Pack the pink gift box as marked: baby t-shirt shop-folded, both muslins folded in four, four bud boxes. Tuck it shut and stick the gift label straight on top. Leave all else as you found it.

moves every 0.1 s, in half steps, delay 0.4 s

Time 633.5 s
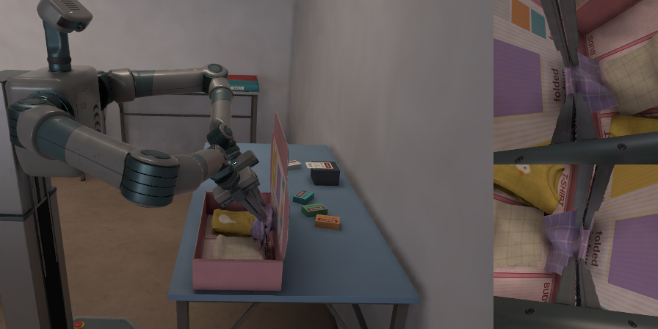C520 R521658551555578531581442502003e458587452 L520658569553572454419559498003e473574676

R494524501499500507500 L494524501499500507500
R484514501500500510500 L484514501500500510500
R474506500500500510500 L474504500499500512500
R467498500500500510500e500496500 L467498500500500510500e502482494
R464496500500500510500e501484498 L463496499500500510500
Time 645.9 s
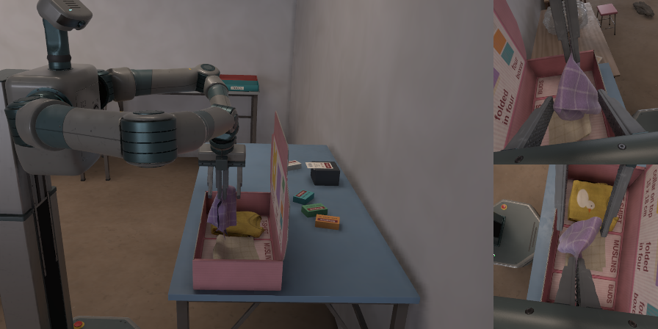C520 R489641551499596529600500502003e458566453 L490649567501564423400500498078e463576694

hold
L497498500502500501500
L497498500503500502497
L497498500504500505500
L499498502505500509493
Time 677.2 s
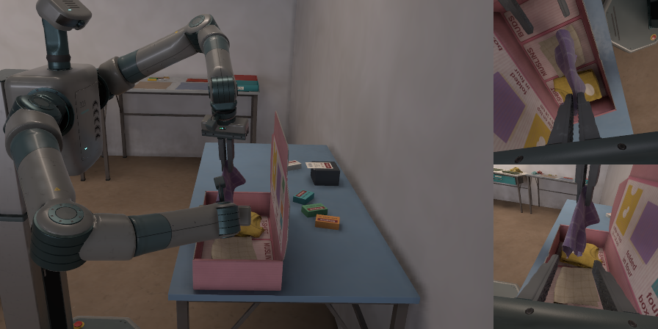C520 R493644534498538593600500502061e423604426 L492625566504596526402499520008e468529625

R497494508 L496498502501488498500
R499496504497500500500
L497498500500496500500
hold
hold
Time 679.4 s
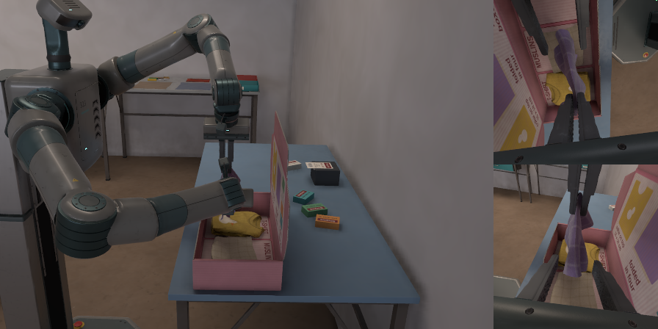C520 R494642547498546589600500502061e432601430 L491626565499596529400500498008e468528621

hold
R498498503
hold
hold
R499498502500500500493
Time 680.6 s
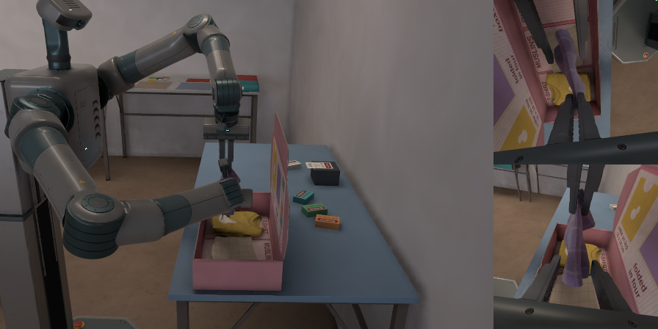C520 R494645552498547588600500502054e435602433 L491626565499596529400500498008e468528621

R493498502500500500493
R493498502
hold
hold
hold
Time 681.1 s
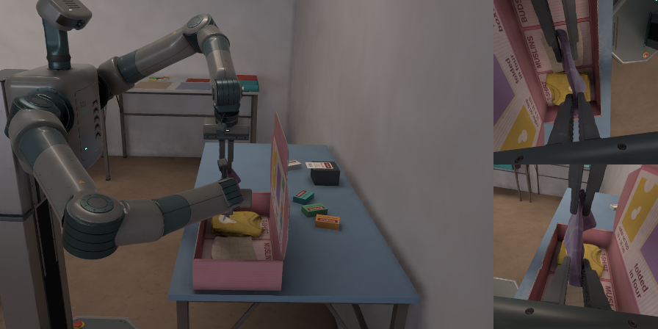C520 R493645552498547588600500502013e435602433 L491626565499596529400500498008e468528621

hold
R499498502500500500493
R499498502500500500493
hold
R498498503
hold
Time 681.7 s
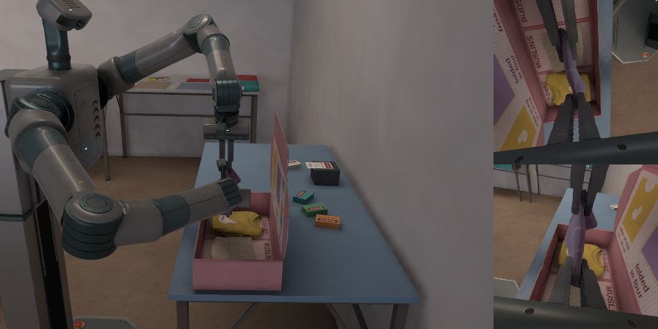C520 R493645552498547588600500502013e434602432 L491626565499596529400500498008e468528621

hold
hold
hold
hold
hold
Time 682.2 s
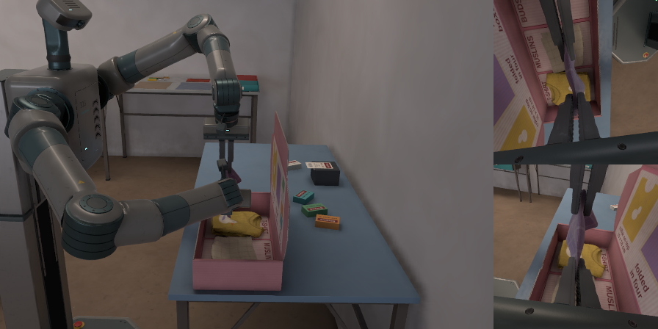C520 R493645552498546589600500502003e434603433 L491626565499596529400500498008e468528621

hold
hold
hold
hold
hold
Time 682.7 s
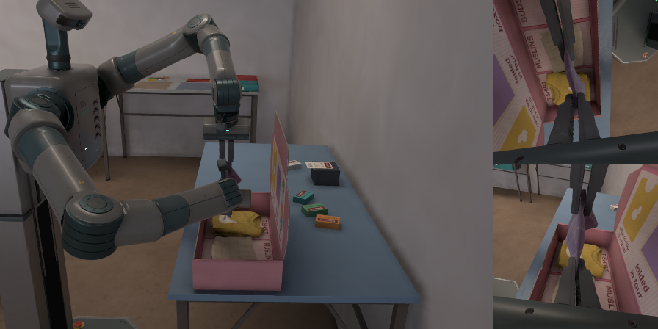C520 R493645552498546589600500502003e434603433 L491626565499596529400500498008e468528621

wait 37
R498498503498500499509
hold
hold
R497498500500500500500
hold
R499498502500500500494
R499498502500500500494
R498498503
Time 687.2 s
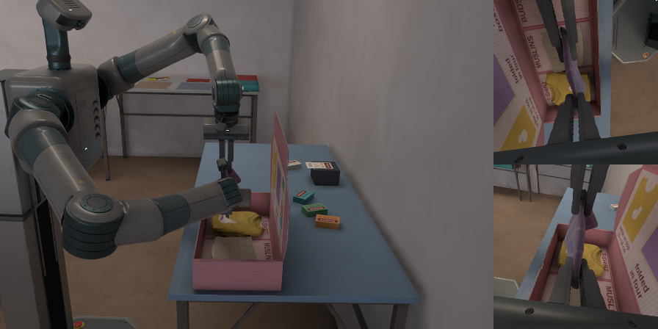C520 R493645552498547588600500502012e434602433 L491626565499596529400500498008e468528621

R498498503500500500495
hold
hold
hold
hold
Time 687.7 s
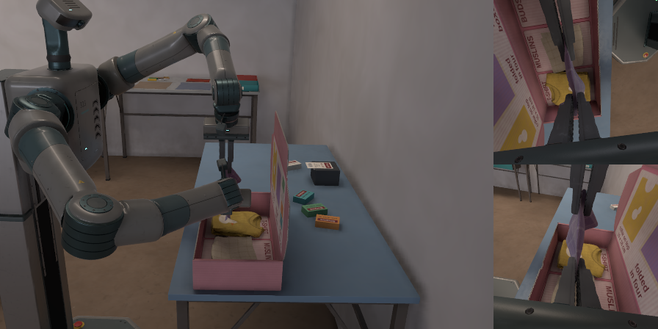C520 R493645552498547588600500502003e434602433 L491626565499596529400500498008e468528621

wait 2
R497498500497500500500 L498500503497500500500
R497496500493500499500 L496500505494500501500
R498494499486500499500 L497502508487500500500
R500494497481500498500 L498504509481500498500
R498494496476500499500e525450507 L500508513474500498500
R498494496470500500500 L500512513470500500500
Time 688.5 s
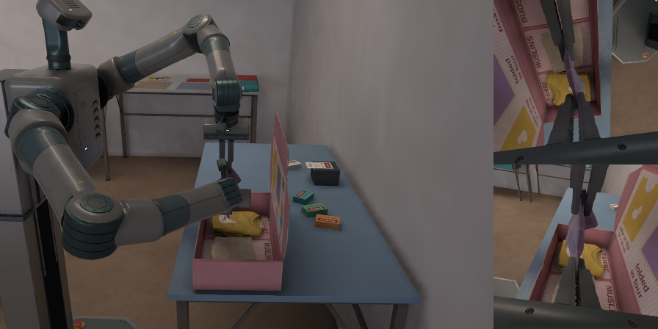C520 R493645552498547588600500502003e434602433 L491626565499596529400500498008e468528621

R499496494467500497500 L502514514467500500500
R504498495465500496500 L505514514467500497500
R505498496466500494500 L505516514466500494500
R510498497468502493500 L507518513468502493500
R512500497466502491500 L510522513466502491500e502524582
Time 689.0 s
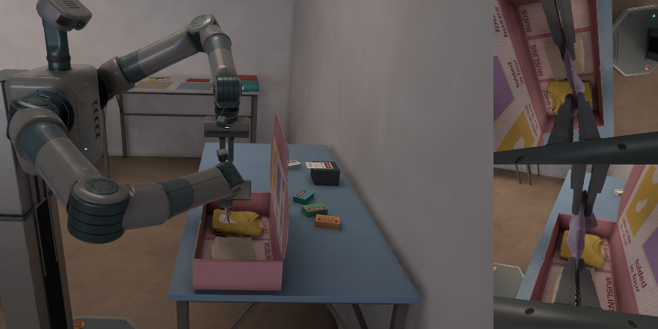C520 R493644551498560580600500502003e438595433 L491628567500599514400500498008e469529632

R517500498467502490500 L513524513467502490500e500528581
R518502499467502490500 L513524513467502490500
R518502499469502488500 L513526513469502488500
R520502500470504487500 L516526512469502488500
R520502500470504487500 L518526509470502487500
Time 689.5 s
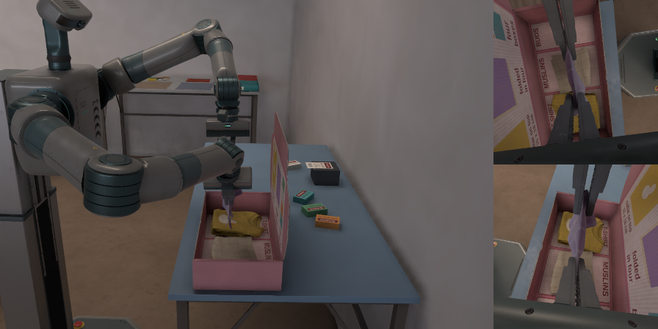C520 R495644550502577564600496502003e444584437 L493632569504599490400504498008e470532650

R517502501473504486500 L518522509473502486500
R517502501474502488500 L515520507476504489500
R512502501480502490500 L511516506482502491500
R509502502485502493500 L508512503486502495500
R503500500
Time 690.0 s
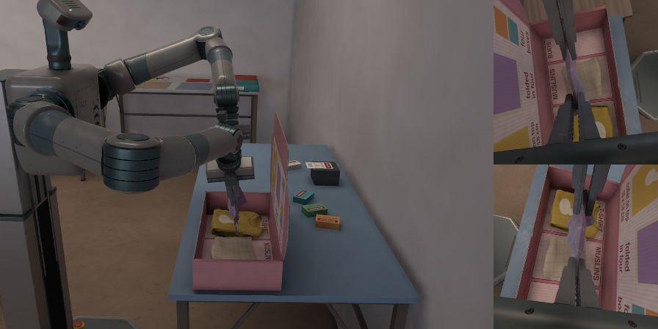C520 R499645549510589545599488502003e451576444 L497638571512594469401512498008e469539666

R500498500497500498500 L502502501497500498500
hold
hold
hold
hold
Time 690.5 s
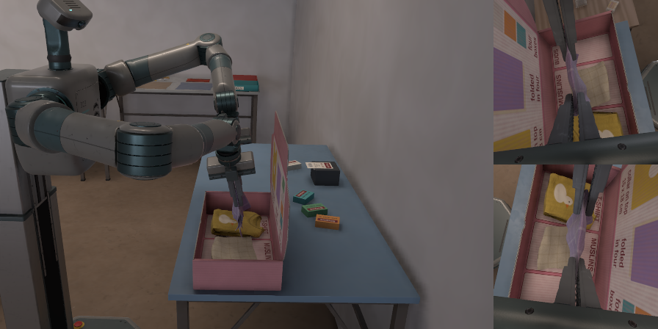C520 R502646550515593534599483502003e456571450 L500641572516589458401517498008e468546675

hold
R500498500
R502500501 L500500500
R504502501500500497500 L503502500500500497500
R512506501499500494500 L509506502499500494500
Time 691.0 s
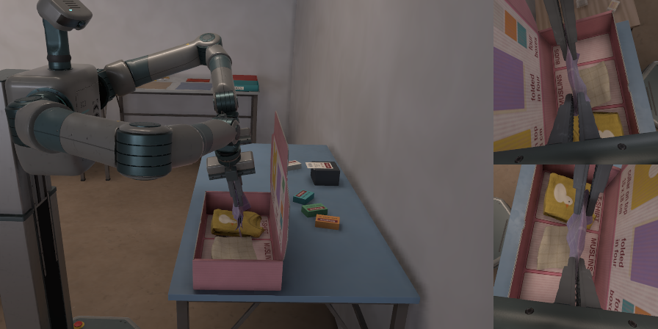C520 R502646550515593535598483502003e456571450 L500641572517589458402517498008e468546675

R517510501501500493500 L514512501499500492500
R524516501500500490500 L522516502500500490500
R527520501500500487500 L524520501500500487500e507510491
R529522502501500486500 L526522502501500486500
R529522502501500486500 L526524502501500486500
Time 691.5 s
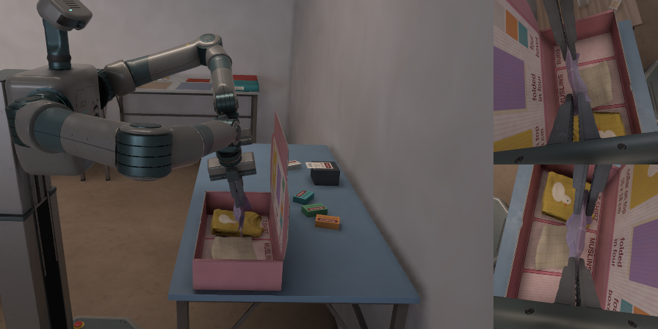C520 R503647550517592535598481503003e456572450 L501642572518589458402519498008e468546675

R527524501501500486500e505514506 L526524502501500486500
R527524501499500484500e505516504 L526524502501500486500
R527526501499500484500e506518505 L524526501499500484500
R526526502499500484500 L523528503499500484500
R524528501501500486500 L522528502499500484500
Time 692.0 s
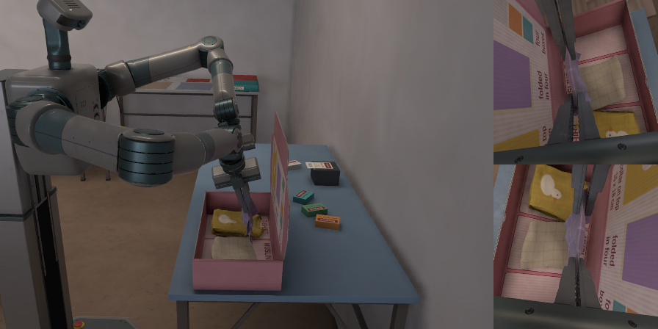C520 R509651550525590535596473502003e457575450 L507646572526587459404527498008e469548673

R523526503501500486500 L522528502500500487500
R522528502500500487500 L520528500500500487500e510538497
R520530500499500489500 L519530502500500490500e509536495
R519530502499500492500 L517532501499500492500e508532496
R516532502 L516532502e508534493
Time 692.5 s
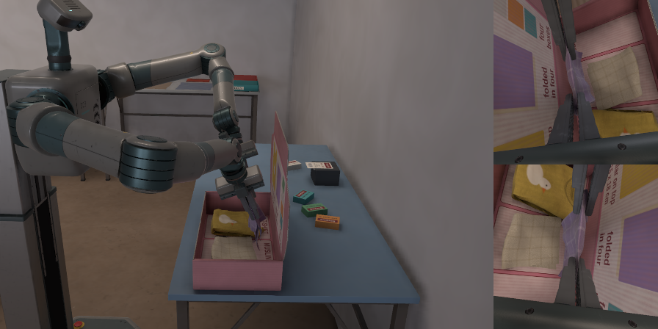C520 R515657550534587535593463503003e457578451 L512652572534584459407537498008e471555673

R514532501501500496500 L514532501501500496500
R513532500 L513532503
R510532500 L509534502
R507532501 L507534501
R500532500 L499534502
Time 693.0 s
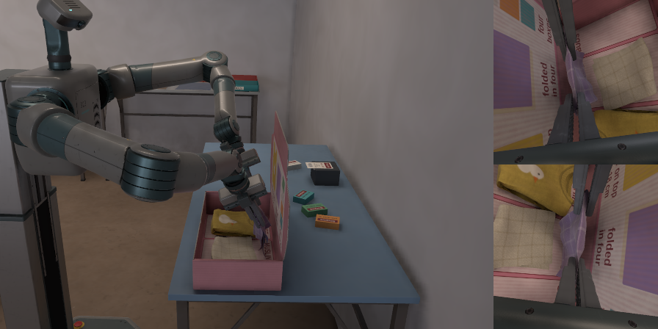C520 R519664550539585535591458503003e458583452 L516659572539582458409542498008e473562673

R489532501500500503500 L489530501499500504500
R476526502499500507500 L477526500499500507500
R467520500500500510500 L469518501500500510500e502504494
R460514499500500513500 L463512499499500512500e503494490
R457508500500500513500 L460506499500500513500
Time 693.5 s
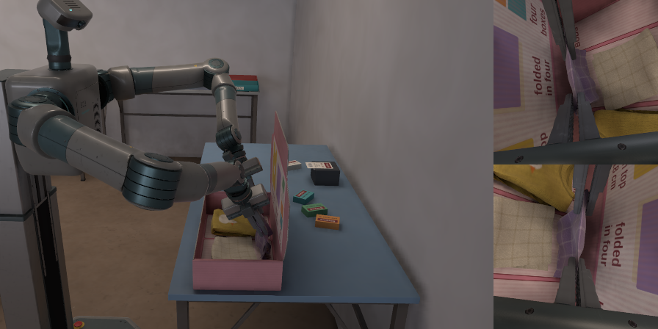C520 R521671550539585535590457503003e458588453 L518666572540582459410543498008e474568672

R457506500500500513500 L459504501500500513500
R457506500499500512500 L459506501500500513500
R457508500499500512500 L459508501499500512500
R459510501500500510500 L459510501500500510500
R460512499500500510500e500500500 L457512500501500508500
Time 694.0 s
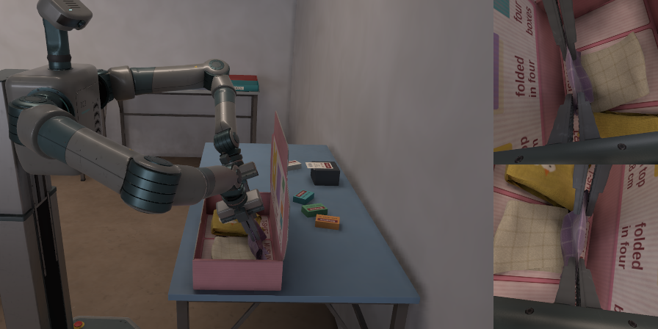C520 R515675550533587536593464502003e457590453 L512670572534585459407536498008e474569672

R463512499499500507500 L459514501499500507500
R463512499499500507500 L460516499499500507500
R464514500 L462516501499500507500
R466516501499500507500 L464518500e502510497
R467516500 L464520500501500506500e502512497
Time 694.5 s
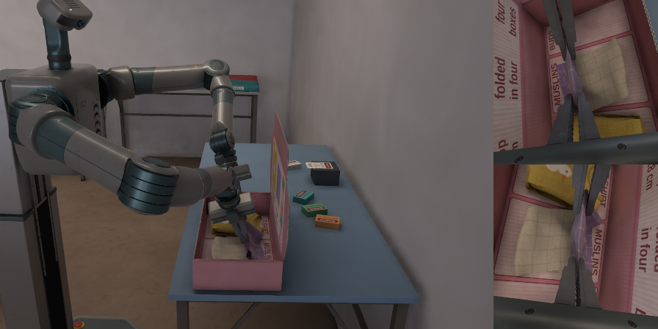C520 R507677550526590535596471502003e457590451 L504672572527587459404529498008e474569672

R467518500499500504500 L464522500499500504500e502518494
R467520500499500504500 L464524500499500504500e500524503
R470520500 L469524501499500504500
R473518502499500504500 L472524501
R476518502 L473524502500500503500
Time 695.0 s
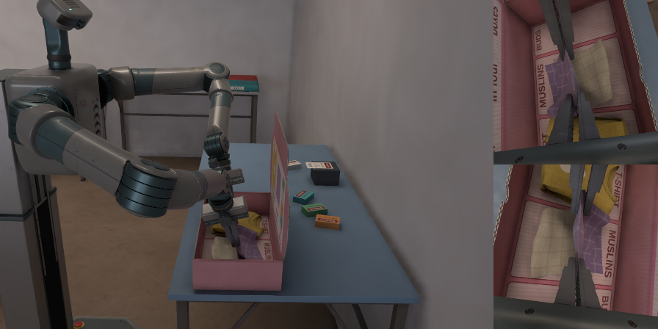C520 R500680549522591535597475502003e456591451 L497676572523588459403525498008e474572672

R482516501499500504500 L476522502500500503500
R484512501 L482518501500500503500
R490508500500500503500 L487512500500500503500
hold
hold
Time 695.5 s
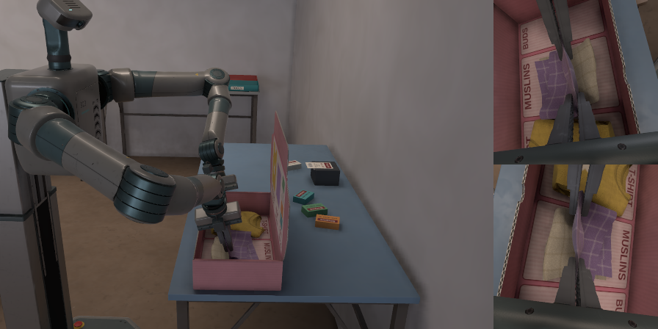C520 R495685549520592535597478503003e455594450 L491682572521588458403522498008e474577673

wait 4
R498498499
hold
hold
hold
R500494500 L499494502
R502490501500500503500 L503486502500500503500
R507478501501500506500 L509470502499500504500
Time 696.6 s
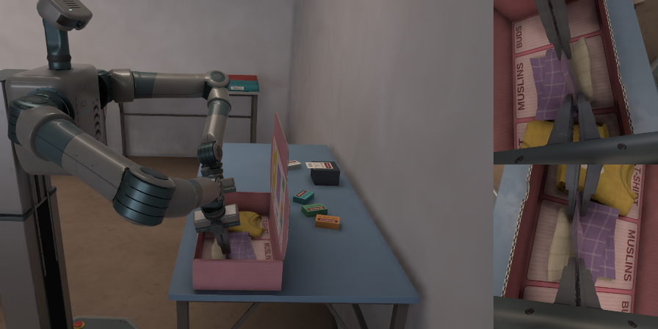C520 R493686549519592535598479503003e455595450 L489684572520589458402521498008e474580673

R509466502499500507500 L516454502499500507500e503438487
R509450502500500510500e514458508 L517438501500500510500
R504438501499500512500e512456507 L516426499500500513500
R503428500499500514500e511452506 L512418501500500513500
R500422500499500514500e509450505 L507418501499500514500
R499416502501500516500 L503418502501500516500
